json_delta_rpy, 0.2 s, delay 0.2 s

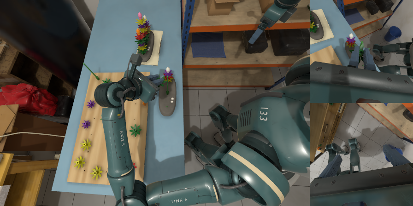R 307 -281 200, 0 0 -100, 0 -100 0, 110. L 436 186 236, 4 -76 -65, -100 -6 0, 13. Base. Camera 234 335 681, 30 -17 -94, -68 -73 -9

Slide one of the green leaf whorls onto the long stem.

{"left": {"position": {"x": 0.3, "y": -15.0, "z": -0.4}, "grip": 0.00}}
